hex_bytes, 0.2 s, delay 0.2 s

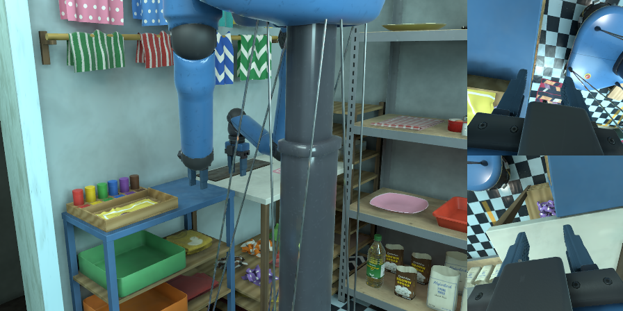R 10 502 1739, 0 100 0, -73 0 68, 52. L -138 503 1580, 0 100 0, 73 0 -68, 52. Base. Camera 1323, 0 24 97, 100 1 0

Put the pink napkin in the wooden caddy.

7FE7FC7FF8008008007138008008008008008007207F8776801
